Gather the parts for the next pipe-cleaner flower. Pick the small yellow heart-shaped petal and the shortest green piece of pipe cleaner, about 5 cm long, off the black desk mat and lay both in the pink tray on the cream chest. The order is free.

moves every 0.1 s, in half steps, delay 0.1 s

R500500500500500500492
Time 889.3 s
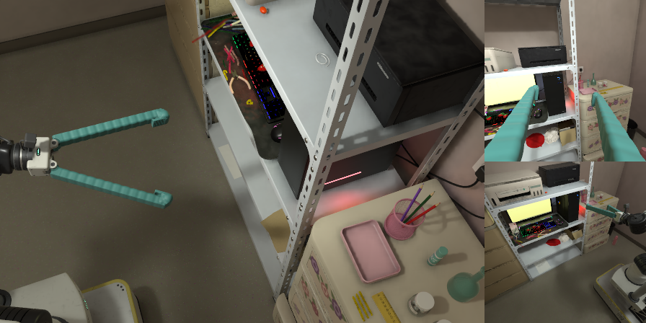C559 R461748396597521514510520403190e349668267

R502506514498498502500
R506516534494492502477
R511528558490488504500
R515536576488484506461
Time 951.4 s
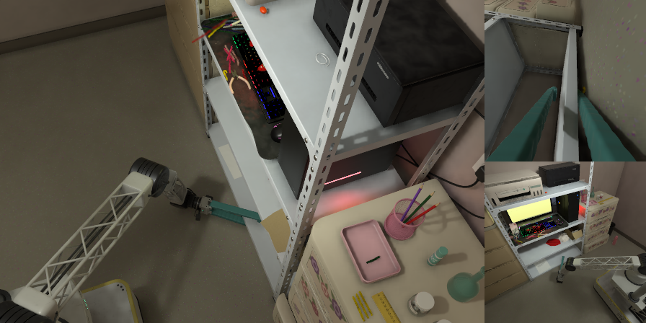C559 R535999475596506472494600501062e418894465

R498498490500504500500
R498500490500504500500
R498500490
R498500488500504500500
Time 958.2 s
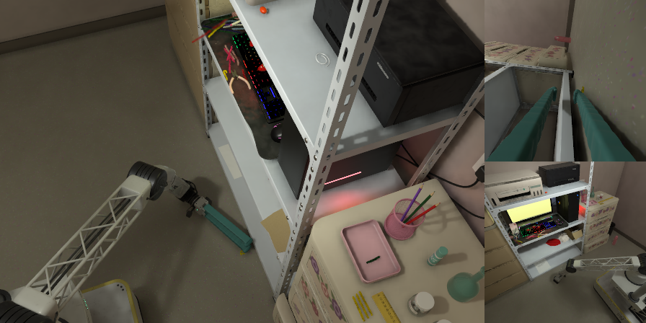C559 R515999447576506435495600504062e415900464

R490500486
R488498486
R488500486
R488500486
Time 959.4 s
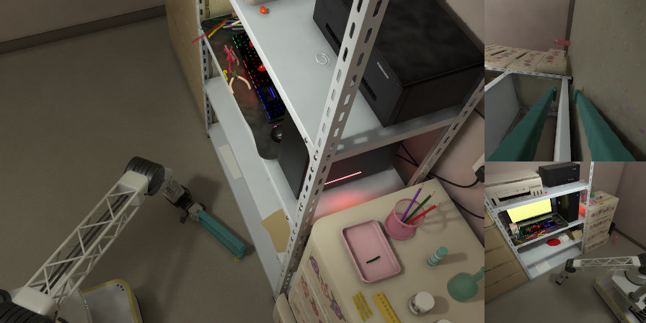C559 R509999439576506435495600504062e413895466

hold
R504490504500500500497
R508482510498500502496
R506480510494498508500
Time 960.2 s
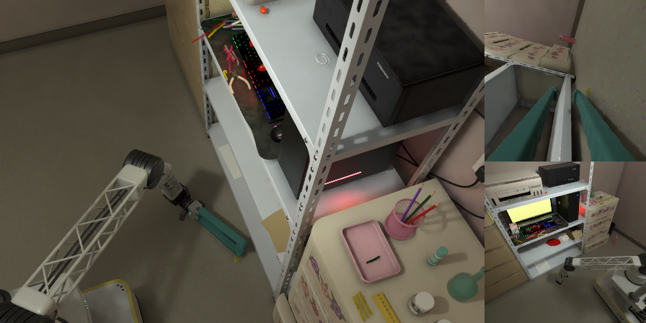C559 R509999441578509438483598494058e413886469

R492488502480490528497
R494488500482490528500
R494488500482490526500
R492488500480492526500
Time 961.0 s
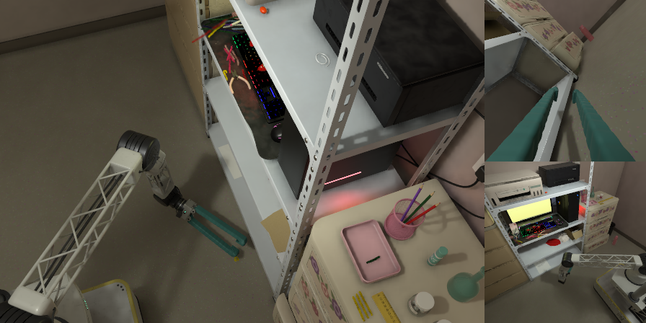C559 R506999441582524448453579462053e412863474

R488496498482488526500
R488502498480488526500
R488506496480488526497
R490510498482488528500
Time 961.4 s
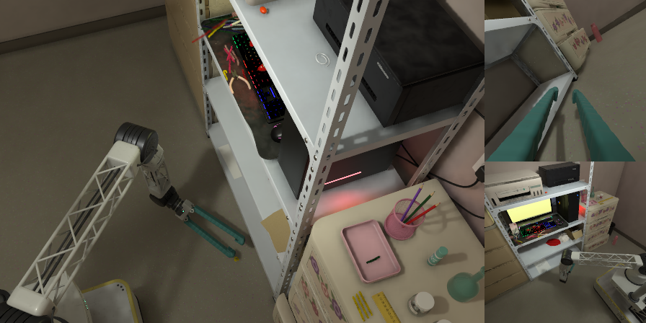C559 R503999441582532452444563446053e412852475

R492512496484488528500
R494514496484488528500
R494514498484486528495
R494516496482486528500
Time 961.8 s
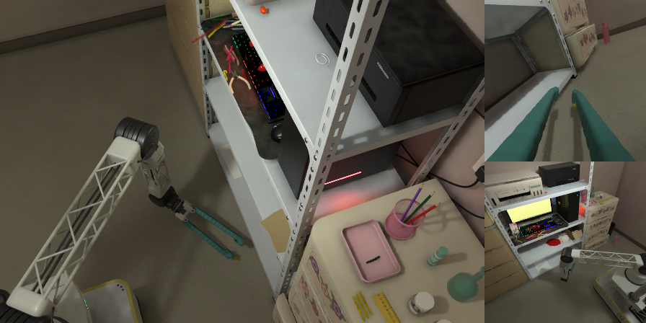C559 R502999440579542456440544434048e414844475

R494516496484486528500
R494514498484486528500
R494514498486484528500
R494518496486484528500
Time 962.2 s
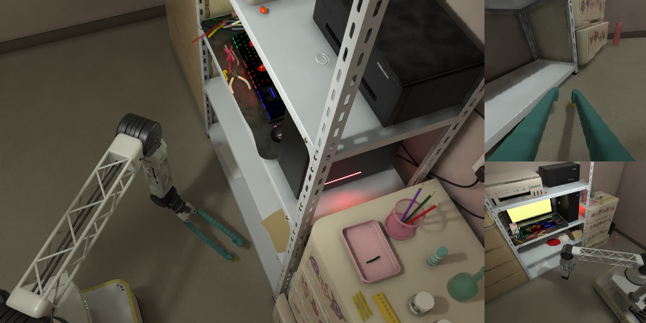C559 R500999440575552459441523423047e417837474

R494516496486484528497
R494516496486484528497
R494514496488484526500
R496508500494490516500
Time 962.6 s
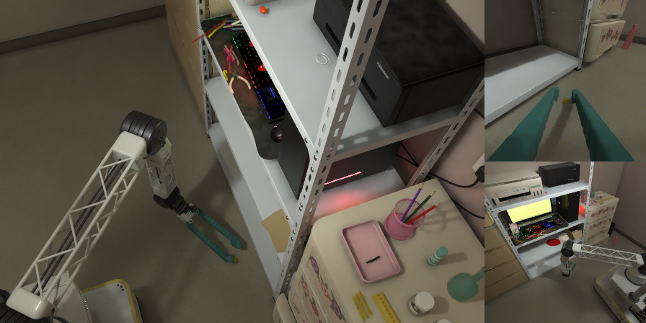C559 R499999439570560461448506415047e422830471

R498502500498496508497
hold
hold
hold
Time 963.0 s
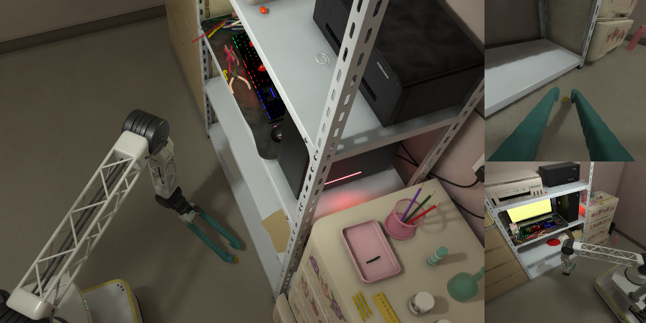C559 R499999439567564463452500412044e425827470

R504502498490502488500
R508504498480504478497
R506508496476506474500
R508504498478508472500
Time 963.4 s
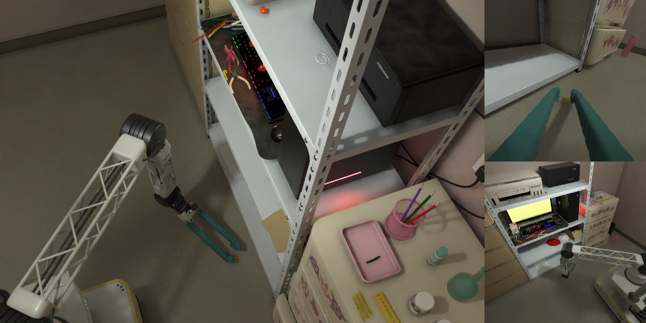C559 R500999438570557458450497413041e421835472

R506508496478512472500
R506508496480516474500
R504506496482518476500
R506504496486522476497
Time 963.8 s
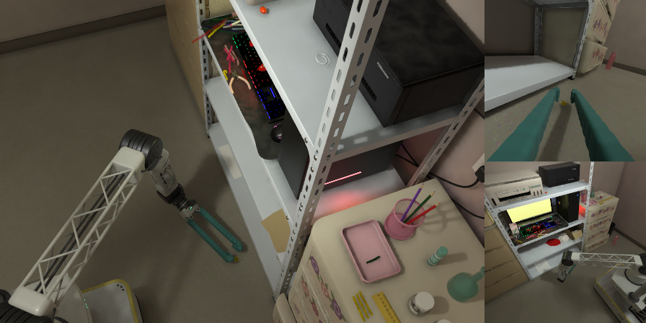C559 R501999438573537443441493420041e415860473

R506506494488526480500
R506506494492528482496
R504506496494528486500
R504508496496530488500
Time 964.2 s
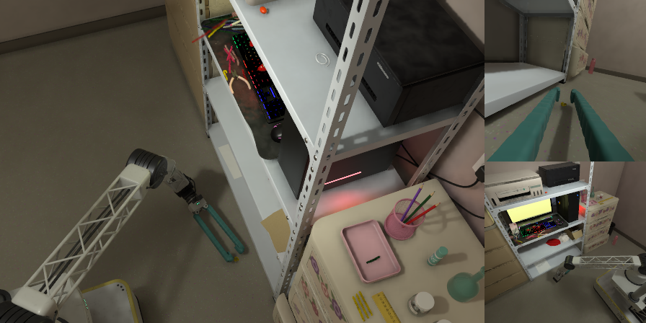C559 R502999437561521424423496437037e417884468

R504508496500532490500
R504506494502528494500
R504502496502516496500
hold
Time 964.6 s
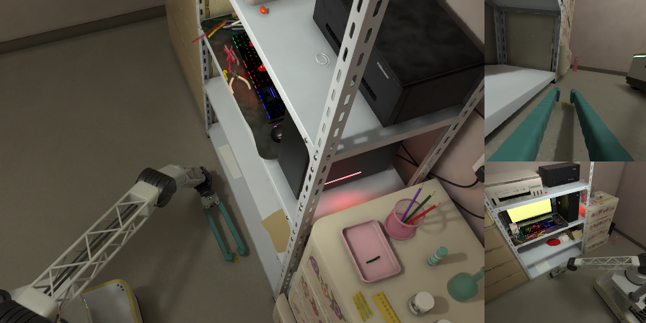C559 R503999436543520412410499456037e423904459

hold
hold
hold
hold
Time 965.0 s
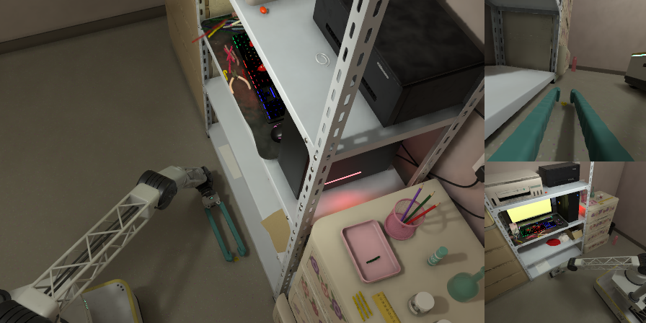C559 R503999436543519412410500456037e423906457

hold
hold
R502498500
hold
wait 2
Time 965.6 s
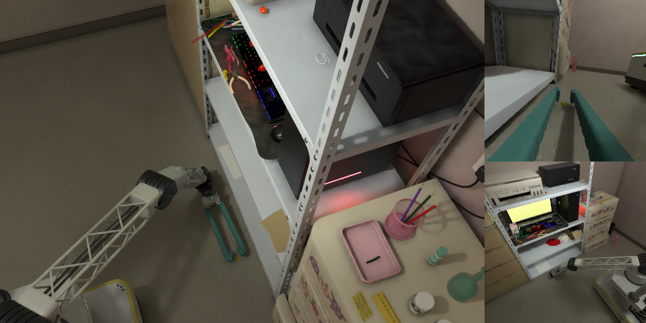C559 R503999436543519412410500456037e424906457

R502502500500500500497
R502506498
R502508496500500500496
R504508496
R504510496
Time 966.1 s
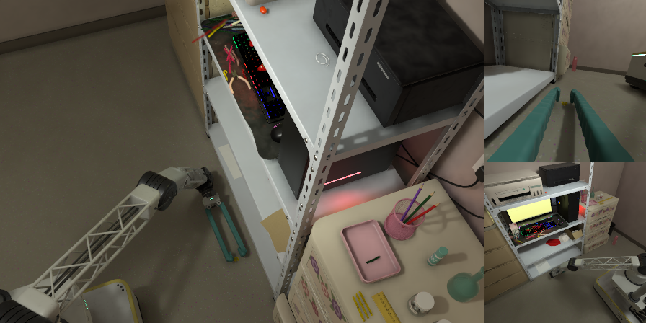C559 R503999436543519412410500456036e424907457

R502510498
R500508498
R500508500
R500508500
